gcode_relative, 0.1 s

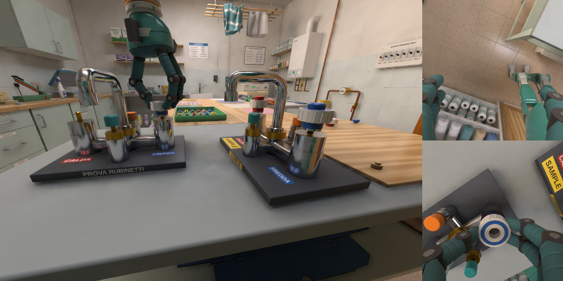R 522 -114 981, -3 -4 -100, -75 -66 5, 29, tips 0 -23 144, 12 24 146, -12 23 146. L 301 380 1116, 0 0 -100, 0 -100 0, 126, tips 0 75 145, 12 -74 147, -12 -74 147. Base. Head -30 20. Camera 184 -46 1011, 81 -47 -34, -50 -87 0

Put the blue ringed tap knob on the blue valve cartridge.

T1 G91 G1 X0.4 Y0.8 Z1.2 A0.0 B0.0 C0.0 S14.6
